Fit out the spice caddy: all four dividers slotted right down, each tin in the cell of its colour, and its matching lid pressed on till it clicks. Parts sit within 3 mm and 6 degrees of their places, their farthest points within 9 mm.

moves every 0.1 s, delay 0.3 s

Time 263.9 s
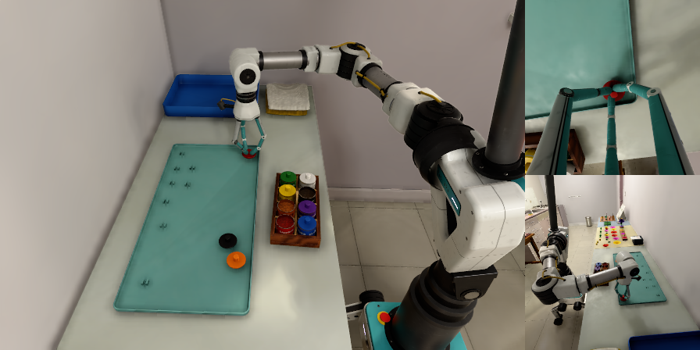C542 R486682481500600500566500575006t500493696i510501698m488504698e571614510

R504461489t500512496i477489489
R507453479t500491505i502504503m495502504
R507462480t500494505i499502503m498501504
Rt500497504
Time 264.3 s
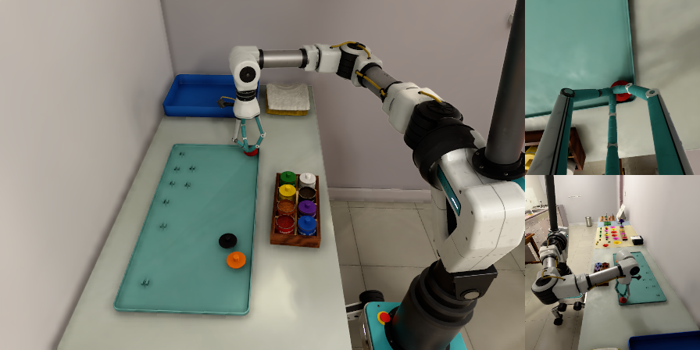C542 R486681481500600500566500575000t500496695i506501697m496503696e571614510

R503491493t500503501i496499501m503499501
Rt500506500i497498500m505498500
Rt500503499i497498499m503498499
Rt500510496i487493494m512493494
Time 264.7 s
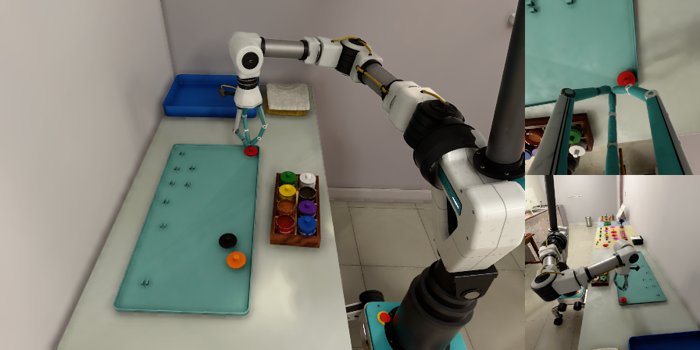C542 R488668475500600500566500575003t500490700i505503700m493504700e569610509

Rt500506497i491495496m509495496
Rt500500499i498499498m502499498
Rt500491500i508504499m493504499
Rt500487501i512507500m488507500
Ri512507500
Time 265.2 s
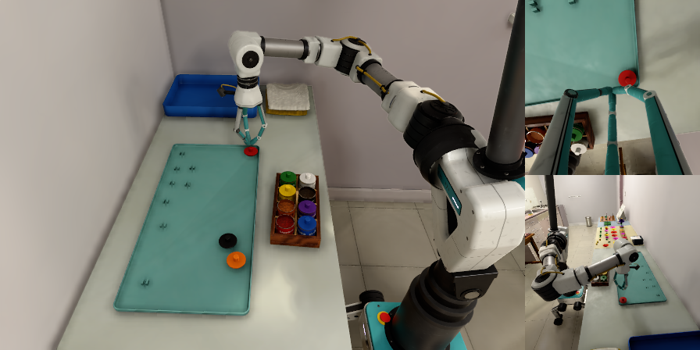C542 R488667475500600500566500575000t500494699i504503700m495502700e569610509

Rt500494500
hold
hold
hold
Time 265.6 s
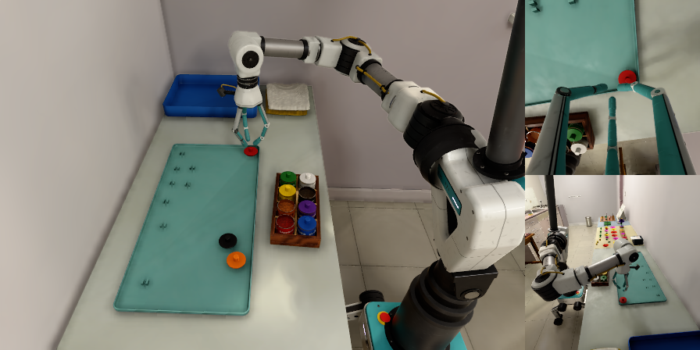C542 R488667475500600500566500575024t500481700i516509699m484509700e569610509

hold
R501498503500494500500
R502497506500488500500
R502497509500479500500
R502497510500472500500
R502498510500468500500
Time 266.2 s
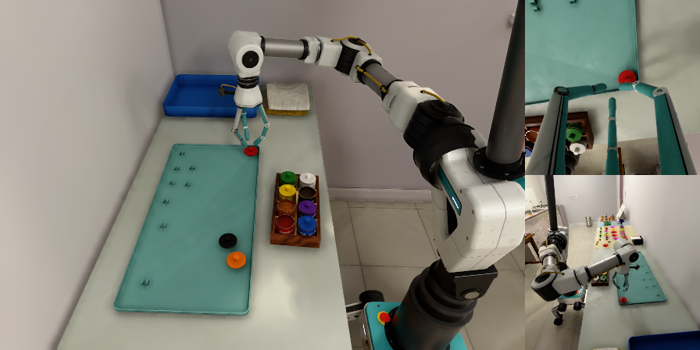C542 R488667475500600500564500577027t500480699i518510699m483509700e569610509

R502498510500466501500
R502499510500466501500
R501501510500466500500
R501503509500465500500
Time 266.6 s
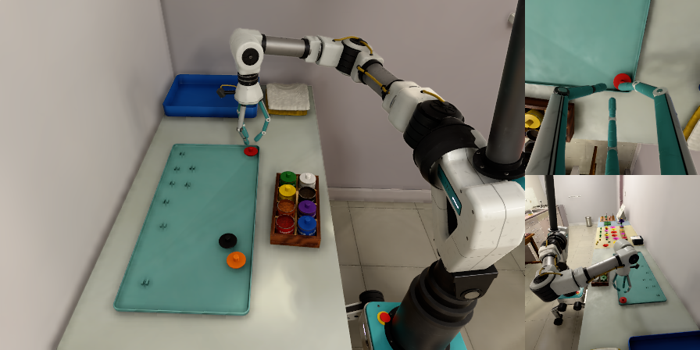C542 R489667479500600500539500592027t500480699i518510699m483509700e570611510

R501505508500465500500
R501507507500466500500
R502510506500469500500
R501516504500478500500
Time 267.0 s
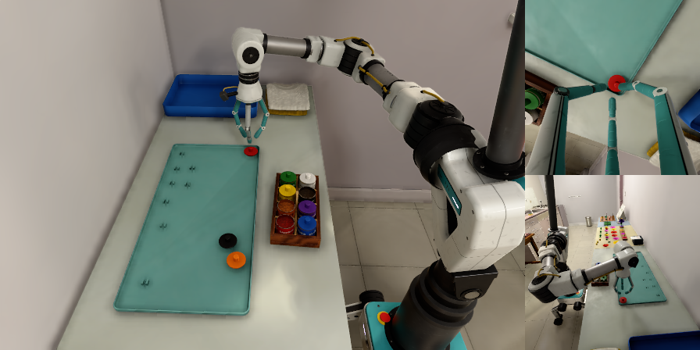C542 R489668482500600500502500600027t500480699i518510699m483509700e572611510

R502520503
R501517501
R501511500
hold
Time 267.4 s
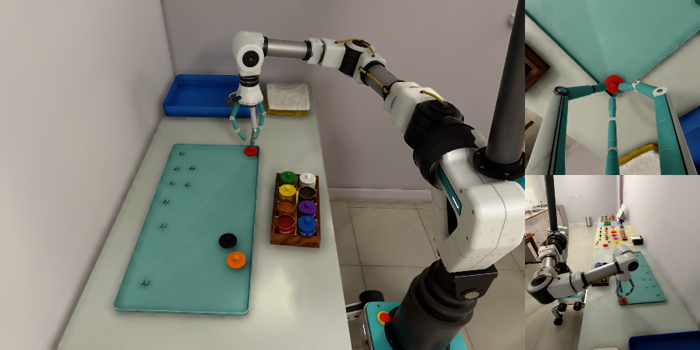C542 R489671484500600500472500596027t500480699i518510699m483509700e573612511

hold
hold
hold
R501502499
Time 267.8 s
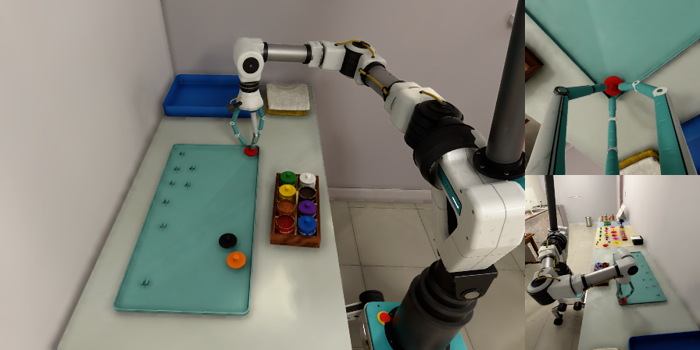C542 R489676485500600500468500595027t500480699i518510699m483509700e574614511

R501506498
R501510498
R501512498e500500500
R501512499
R501510499
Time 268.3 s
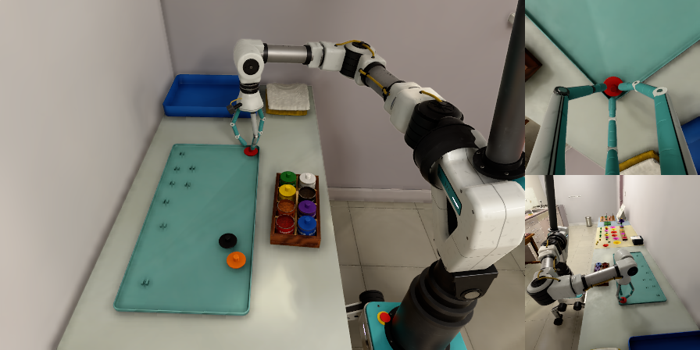C542 R489678485500600500469500595027t500480699i518510699m483509700e574614511

R501506499
hold
hold
hold
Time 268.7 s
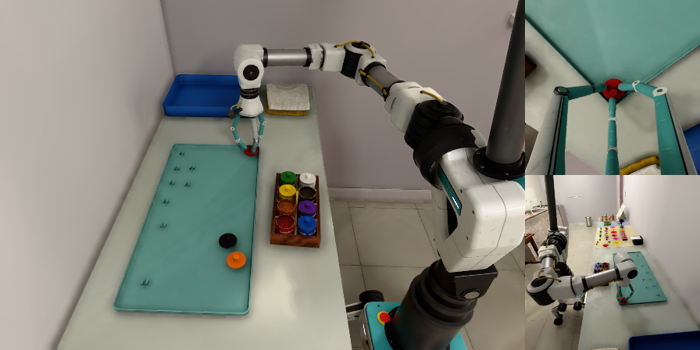C542 R489682484500600500469500595027t500480699i518510699m483509700e574614511

Rt500502500i498499500m503499500
Rt500505500i496498500m505498500
Rm505497500
Rt500505500i496498500m505497500
Rt500505500i496498500m505497500
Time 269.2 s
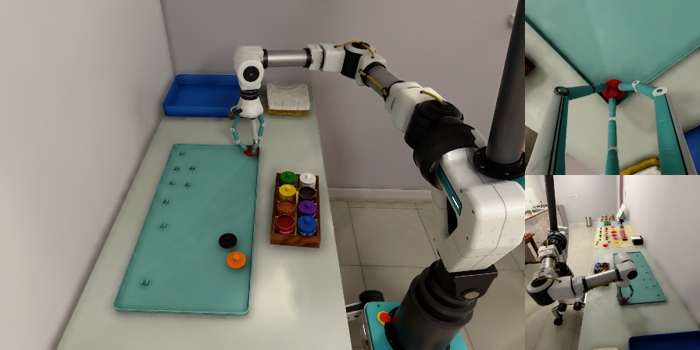C542 R489682484500600500469500595024t500481699i517510699m484509700e574614511

Rt500505500i496498500m505497500
Rt500505500i501500500m501500499
Rt500503499i495497499m506497498
Rt500511496i484491494m516491493
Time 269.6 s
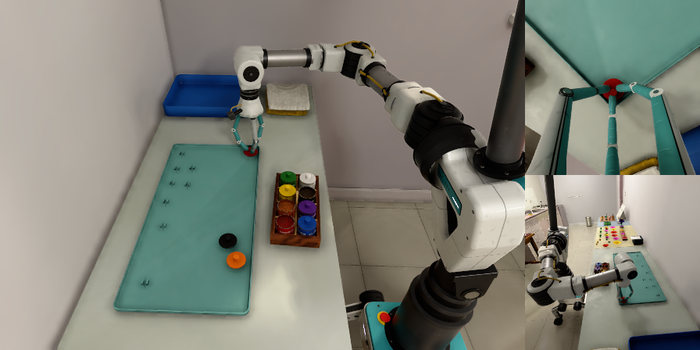C542 R489682484500600500469500595013t500488699i513507700m490506700e574614511

Rt500517492i474485488m526485488
R501498499t500520491i471484486m528484486
R501493499
R501486498m528485486
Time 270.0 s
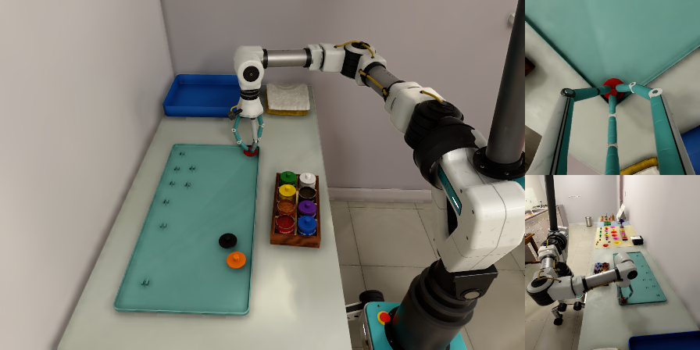C542 R489682484500600500469500595009t500491699i512507700m491505699e574614511

R502472494
R504460488t500518493m528486486
R508452476
R512451463501500500500
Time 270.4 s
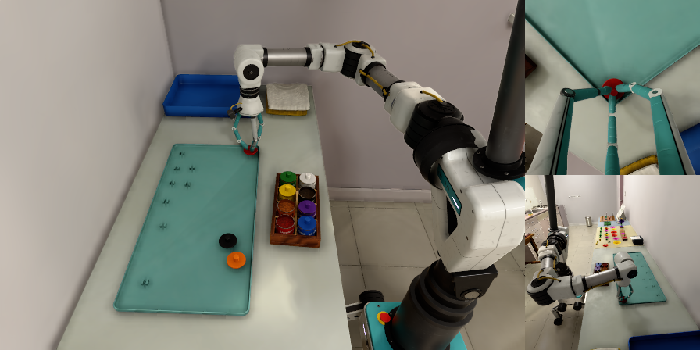C542 R489680484500600500469500595008t500492698i512507699m492504699e574614511

R515459450
R518470441501500500500
R519482436501500500500e483493494
R520490433e481494493
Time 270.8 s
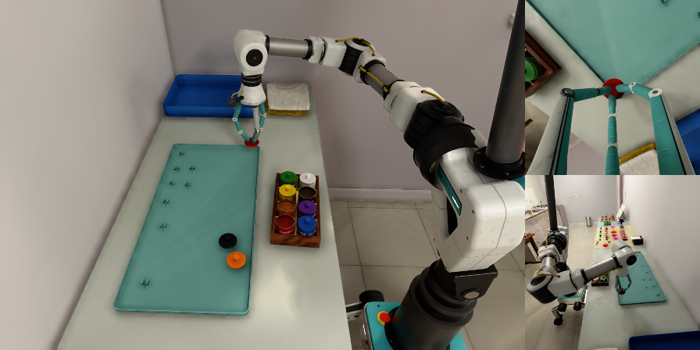C542 R491666477500600500469500595008t500492698i512507699m492504699e573611511

R521494431e478492491
R521497431500500500500t500517493i471484486m529487486
R521498431
R521499431500500500500
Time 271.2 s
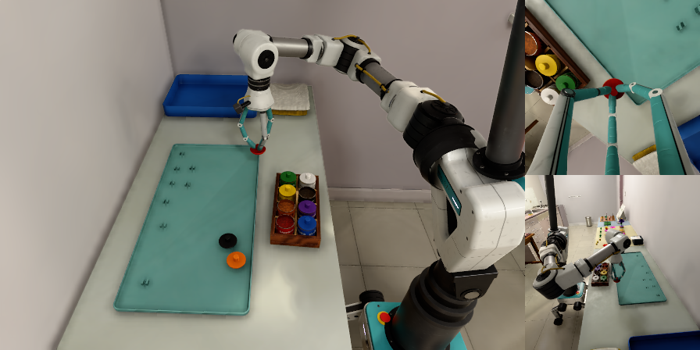C542 R497660457499600501469498595008t500492698i512507699m492504699e567609508

R521499431
R521499431501500500500
R521499431e456491470
R521499431e456491468
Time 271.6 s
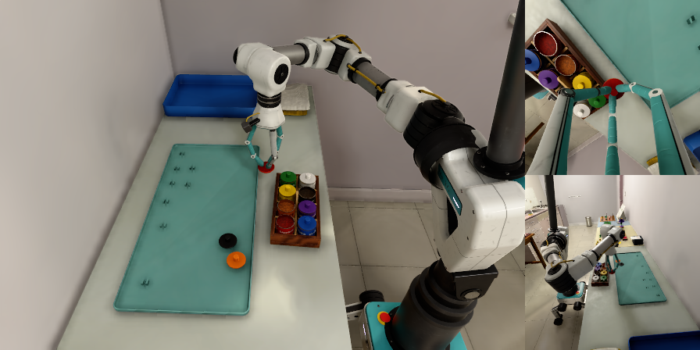C542 R503660435499600502469498595008t500492698i512507699m492505699e557606504

R520501433e457490464
R520503437
R516507449
R512510463
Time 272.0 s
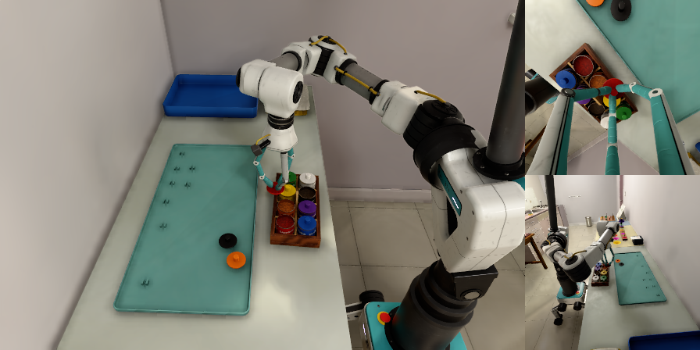C542 R510660413499600503469497595008t500492698i512507699m492505699e543604494

R507510478i471485486m529488486
R504507490
R502504496
hold
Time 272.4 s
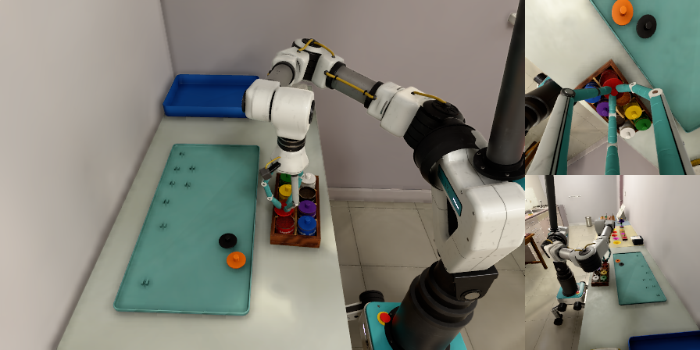C542 R515663398499600503469497595008t500492698i512507699m492505699e530601482

R501500499
hold
hold
R503504500500499502500
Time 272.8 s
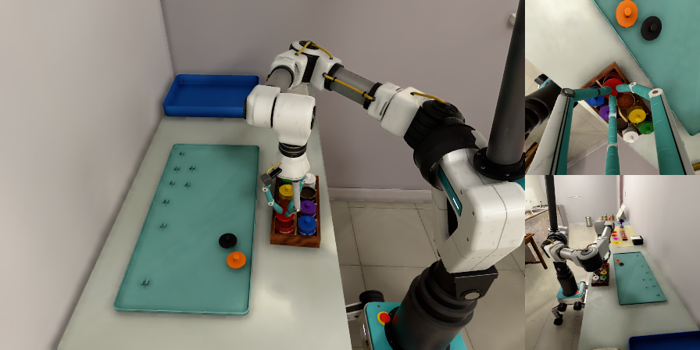C542 R515664396499600503469497595008t500492698i512507699m492505699e529602481

R504509500500499504500t500516494i470485485m530488486
R504515500
R503517500500500503500
R502518499
R501517499
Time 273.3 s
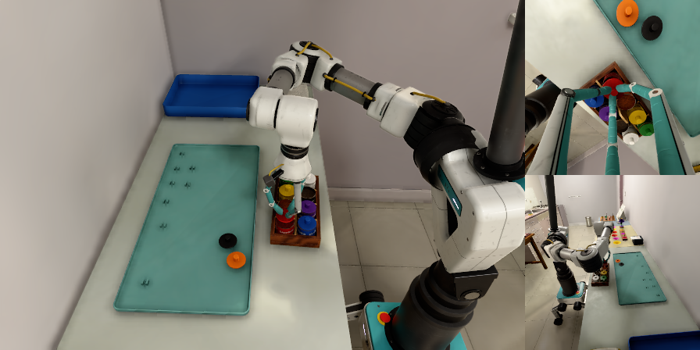C542 R516666396497600503468497595008t500492698i512507699m492505699e529603481

R501515499
R501512499
R500512499m529489487
Rt500518492i472484487m526484487
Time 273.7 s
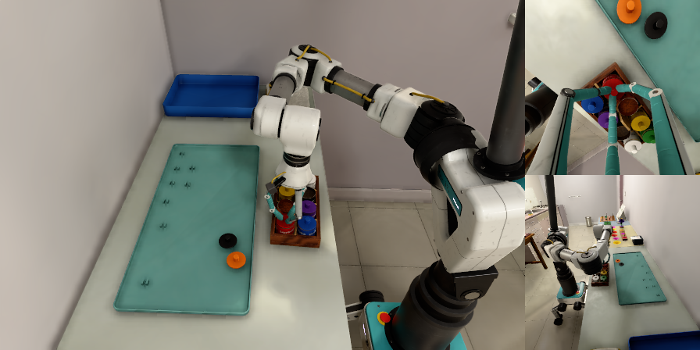C542 R516671397495600502468496595008t500492698i512507699m492505699e529606482

hold
hold
hold
R500502499t500514495i479488492m520488492
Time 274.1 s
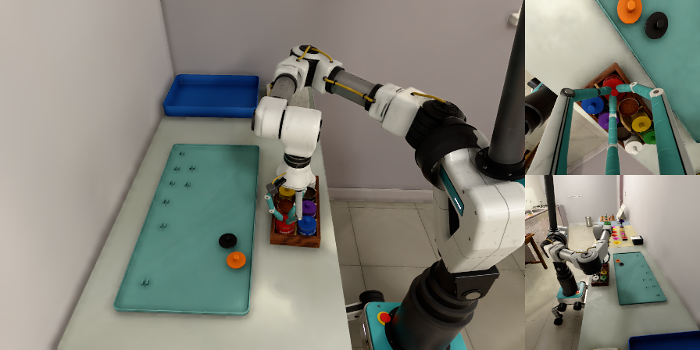C542 R516672396495600502468496595008t500493697i512507699m492505698e529606482

R501495499t500505499i493496498m507496498e503496503
R501494499t500499500i501500500m500501500
R501494499t500499500i501501500m499501500
Rt500499499i501501499m499501499
Rt500498500i501501500m499501500
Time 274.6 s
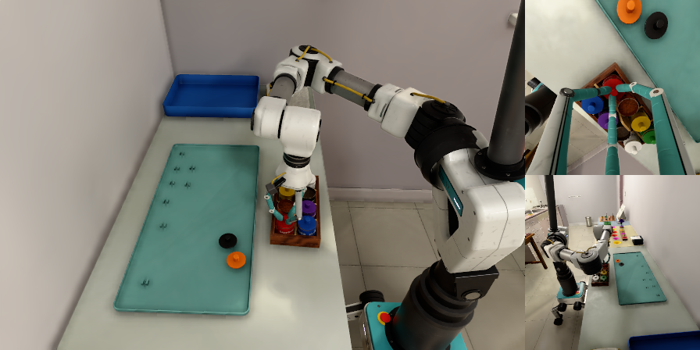C542 R516672396495600503468496595008t500492697i512507699m492505698e529606482

Rt500493500i504503500m494503500
Rt500491502i505503501m493504501
Rt500492501m493504501
R501498499t500495501i501500500
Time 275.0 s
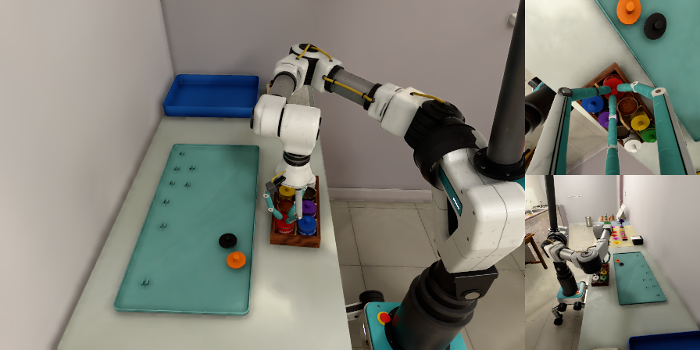C542 R516671396495600502468496595014t500489697i515509699m490506698e530605482

R500493499
R498487497t500499501
R488481490
R476479481499500499500m499500500
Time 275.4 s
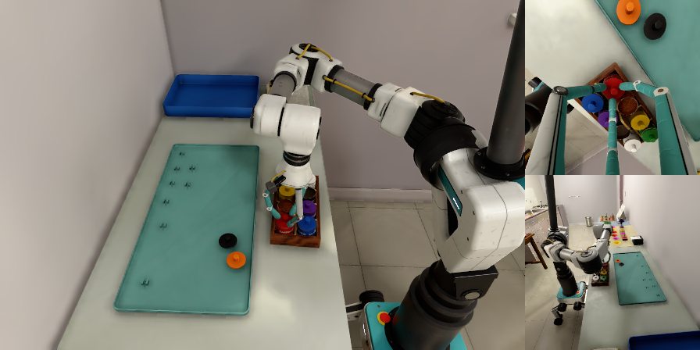C542 R516670396495600502468496595029t500479699i519511699m482511699e530605482

R461483471499500498500
R451489464499500498500
R445496460499500498500e472498459
R444502459499500498500
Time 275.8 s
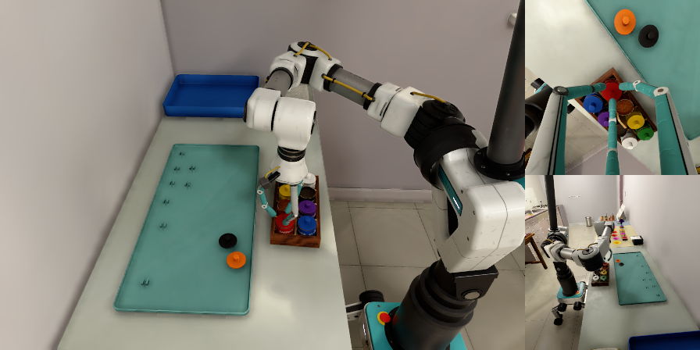C542 R512666394495600502468496595030t500479700i519511699m482511699e528603479

R449513462499500498500
R456524467
R470531477
R482532486
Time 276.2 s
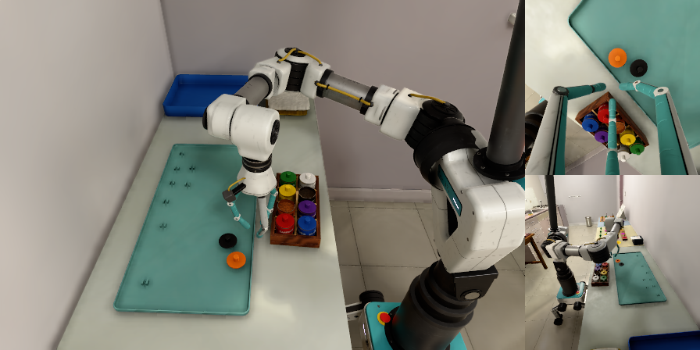C542 R494664381499600501468499595030t500479700i519511699m481511699e519602467

R492523493499500501500
R498514497
hold
R501502499
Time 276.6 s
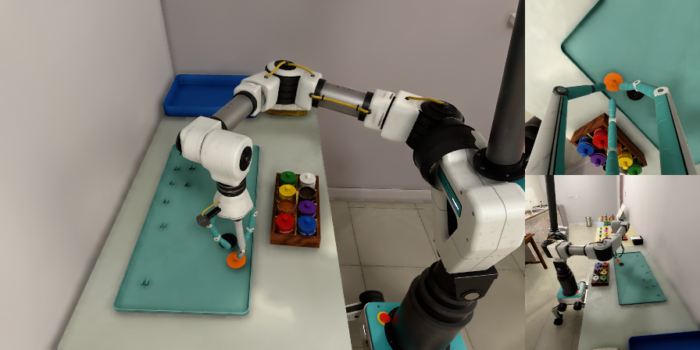C542 R485672374500600501468499595030t500479700i519511699m481511699e513606457

hold
hold
hold
R501503499t500502500i499499501m502499501
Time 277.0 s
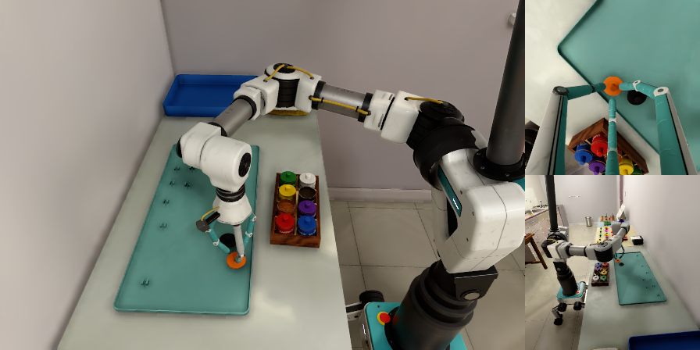C542 R484676373500600500468500595030t500479700i519511699m481511699e513608457

R501507499t500505499i494497499m505497499
R501511499t500501500i499499500m501499500
R501513499
R501512499
R501510499
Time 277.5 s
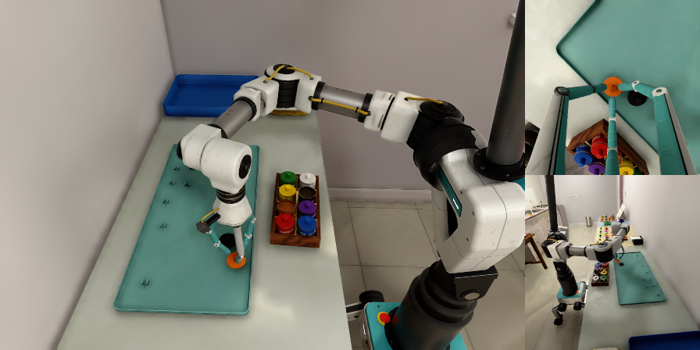C542 R484677373500600500468500595026t500481699i517510700m483510699e513609457

R501506499
hold
hold
hold
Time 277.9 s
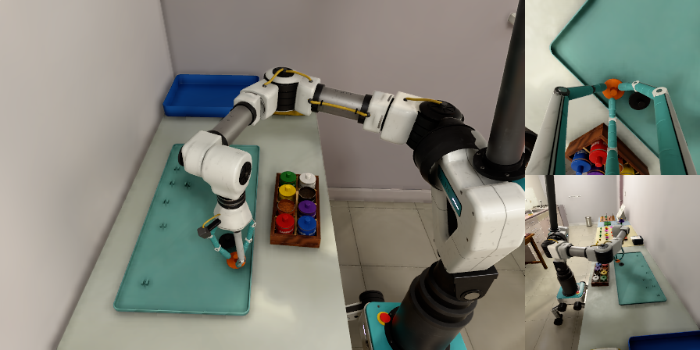C542 R484681373500600500468500595027t500480700i517509699m483510699e513611457

hold
Rt500505500i496498500m504498500
hold
Rt500505500i496498500
Rt500505500i496498500m504498500
Rt500505500i496498500m504498500
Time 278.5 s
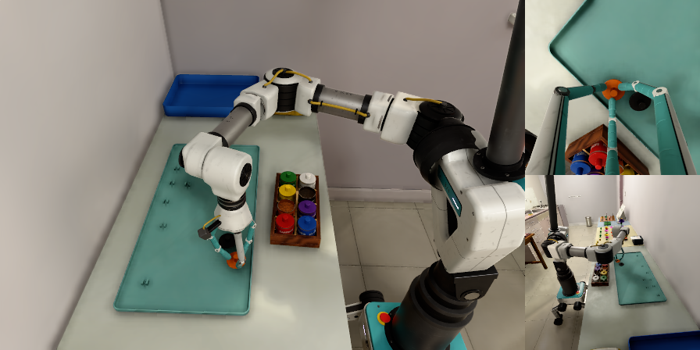C542 R484682373500600500468500595025t500481700i517509699m483509699e513611457

Rt500505500i496498500
Rt500505500i500501500m500501500
Rt500505498i494497498m506497498
Rt500512495i483490493m517490493
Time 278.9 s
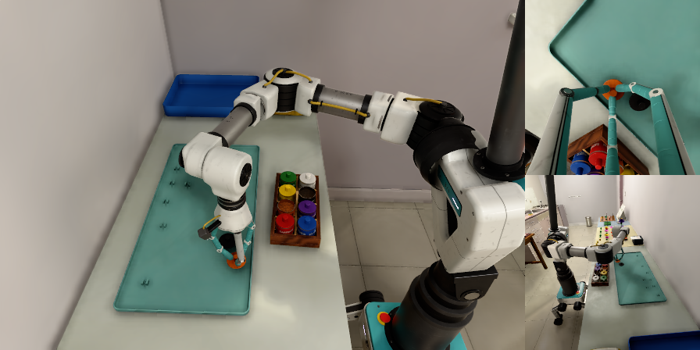C542 R484682373500600500468500595014t500488700i512507699m488507699e513611457

Rt500518491i473484487m527484487
R501496499t500520491i472484486m528484486
R501490499t500519492
R503479501i472485486
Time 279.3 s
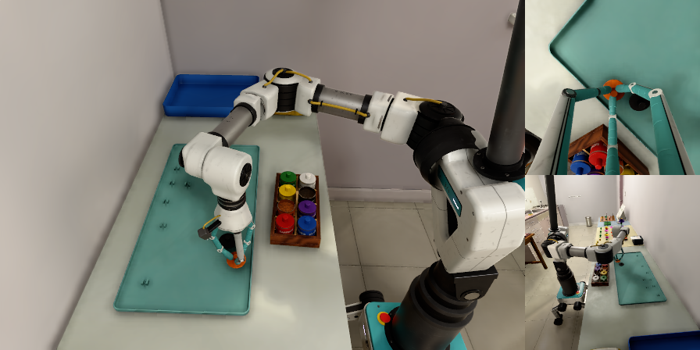C542 R484682373500600500468500595010t500492699i511506699m489507699e513611457

R506464505t500517493
R513453513501499500500i472486486
R522449524501498500500
R532455535501497500500e521478534
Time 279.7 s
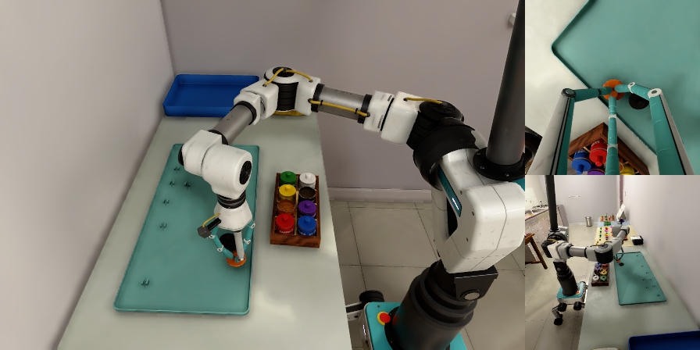C542 R484680373500600500468500595008t500493698i510505699m490506699e513610457

R541467544501497500500
R546479550502496500500
R548488553502496500500
R548495553502496500500i471487486m528485486
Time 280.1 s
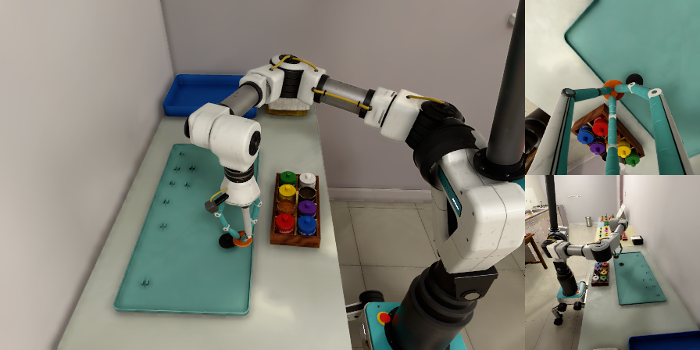C542 R489665380500600500466499594008t500493698i510505699m489506699e517603463

R548500552502497500500
R542505545
R533509535501498499500
R522511522501499499500
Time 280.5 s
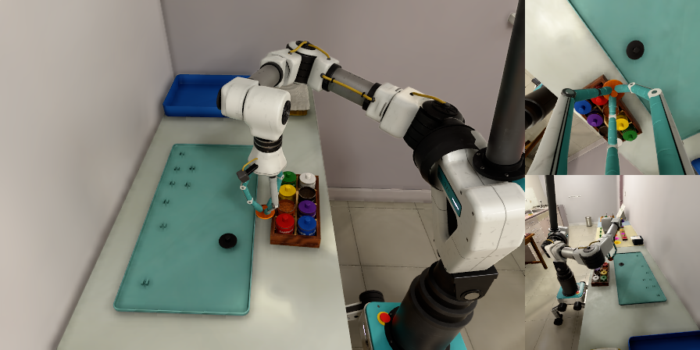C542 R504660396499600502462498593008t500493698i510505699m489506699e528601480

R512509511
R505506504
hold
Ri470488486m529485486
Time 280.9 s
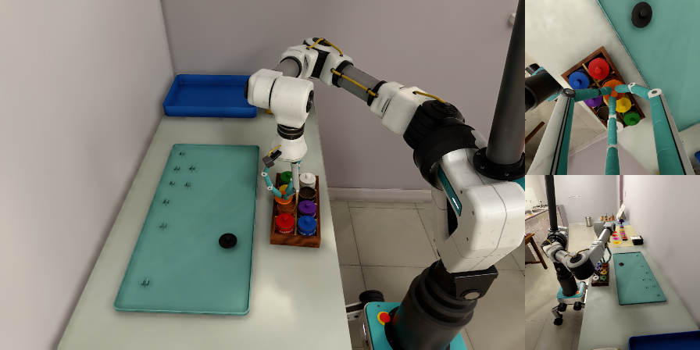C542 R515663410498600502460497592008t500493698i510506699m489506699e539604492

R501499499
hold
Rt500516494m529486486
R501500498e503498502
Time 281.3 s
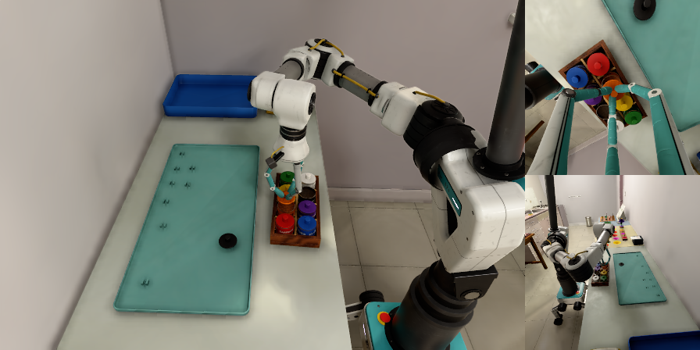C542 R516664411499600503460497592008t500493698i510506699m489506699e541605493

R502504497
R502509496501500501500
R502514497
R502518498
R502518498
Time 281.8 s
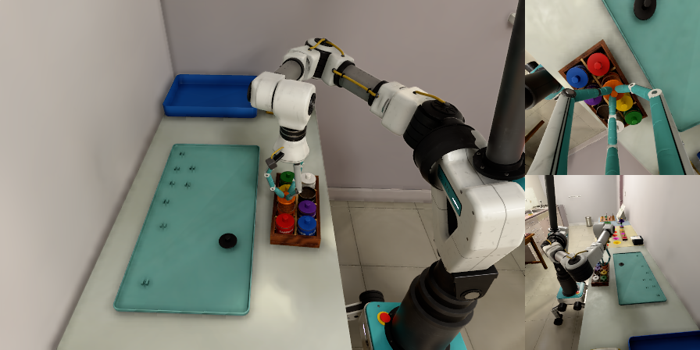C542 R516664411499600503460497592008t500493698i510506699m489506699e541605493

R501517499i471488486m530487486
R501514499
R501512499
R501512499
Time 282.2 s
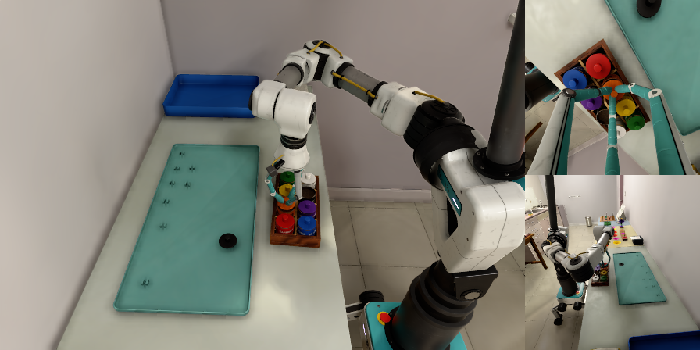C542 R516670410498600504460496592008t500493698i510506699m489506699e540607492

Rt500518493i474484488m526484488
R500511500
hold
hold
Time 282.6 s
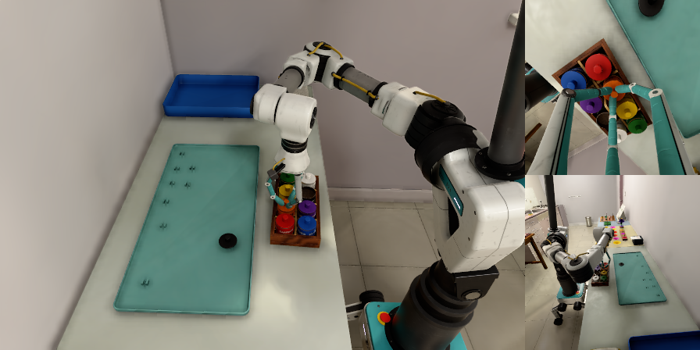C542 R517672410498600504461496592008t500494698i510507698m490507698e540608492

R500503500t500509497i486492495m514492495
R500495500t500501500i500500501m500500501
R501494500t500499500i501501500m499501500
Rt500499500i501501500m499501500
Rt500498499i501501499m499501499
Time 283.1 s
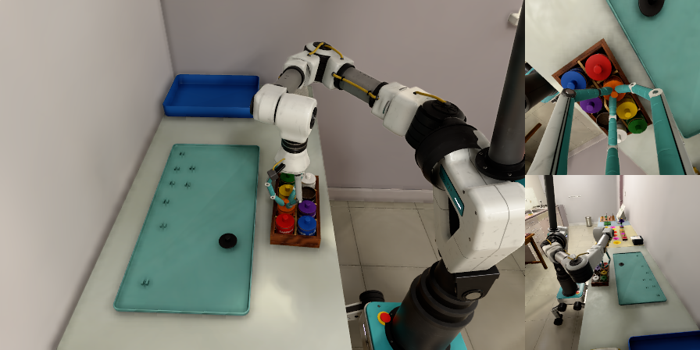C542 R517672410498600504461496592007t500494697i510506698m489507698e540608492

Rt500498500i501501500m499501500
Rt500490501i507504500m494504500
Rt500489502m494503501
Rt500491501i505502501m496501501
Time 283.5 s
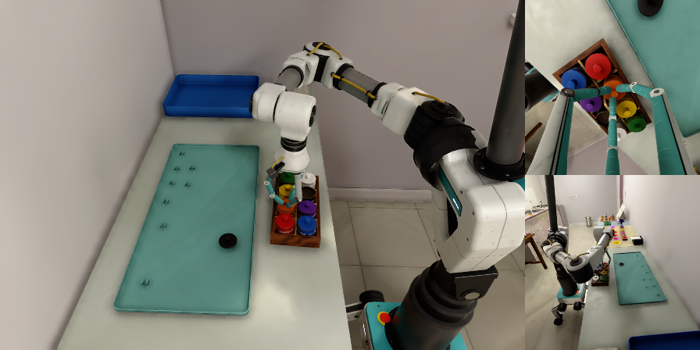C542 R516671410498600504460496592013t500491698i512508699m487508698e540608493

R500498498t500496501i501500501
R500493498t500498500
R498488497
R490482493t500499500
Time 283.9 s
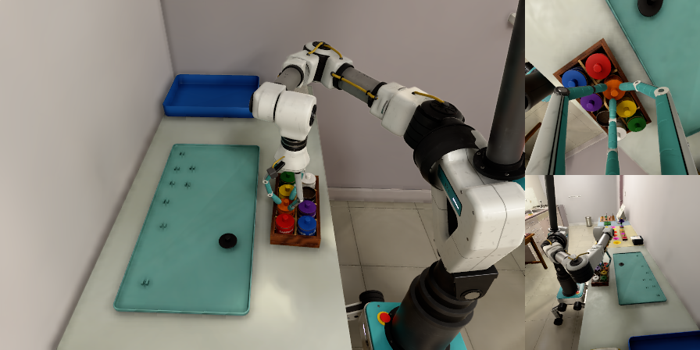C542 R517671410498600504460496592028t500481699i518511699m482511699e540607493

R479480487500501500500
R464482480500502499500e478490479
R454487473499503499500
R447492469498504499500
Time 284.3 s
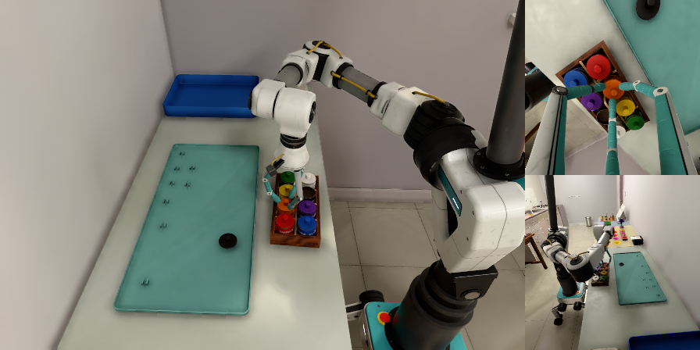C542 R516668410498600504460496592030t500478699i519511700m481511699e539606492

R444497468498504500500
R443502468498504500500
R444507468498504500500
R450516471
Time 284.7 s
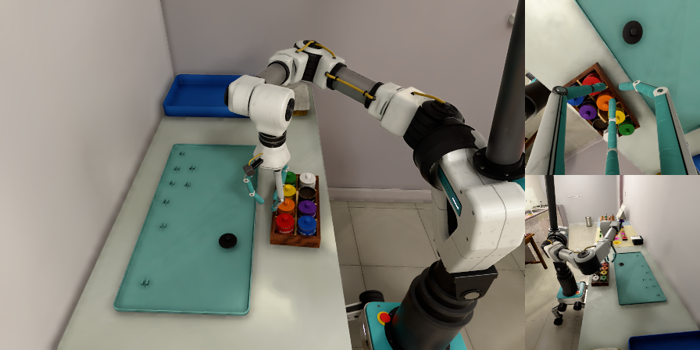C542 R502663402500600503463497593030t500478699i519511700m481511699e531603483

R459525476499503501500
R473530484e488513483
R484529490e494512492
R494522495
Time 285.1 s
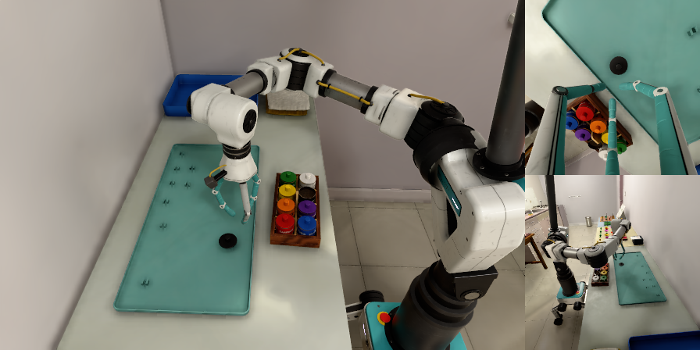C542 R484665392501600501467500594030t500478699i519511700m481511699e521604471

R498514498
hold
hold
hold
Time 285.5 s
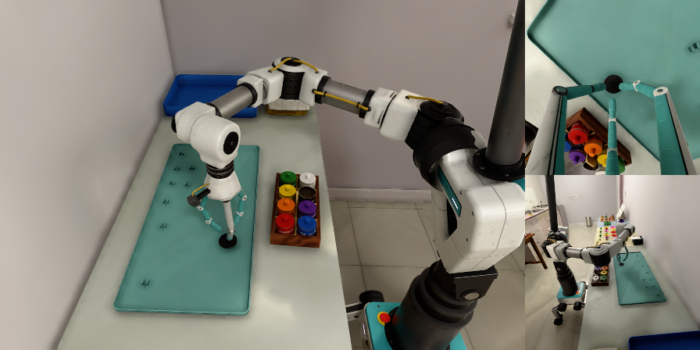C542 R477674388501600500469500595030t500478699i519511700m481511699e518608466

hold
R501503499t500502500i499499500m501499500
R501506499t500505499i493496498m507496498
R502511499t500502500i499499500m501500500
R501513500
